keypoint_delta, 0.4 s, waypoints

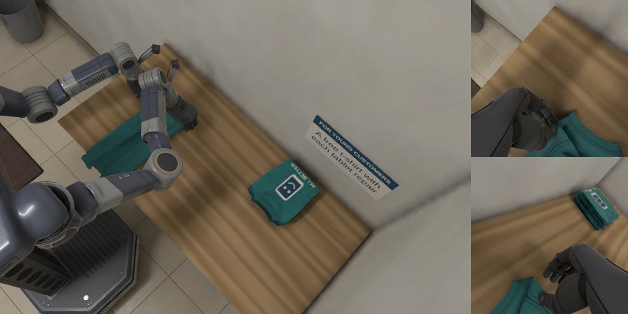R -52 1303 689, -11 99 13, 92 15 -37, 22, tips 15 29 125, 21 65 125, 4 65 125, -13 66 122, -28 68 109. L -166 1330 782, 46 76 -45, 31 -62 -72, 0, tips 16 -45 123, 21 -59 126, 4 -53 125, -13 -50 121, -28 -51 109. Base. Camera 2163, 9 92 39, 100 -10 0

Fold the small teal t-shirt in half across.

R497510509508504494498501492t500500500i500500500m500500500r500500500l500500500 L500500500t503476488i499518492m501507497r500500500l500500500 B500500500
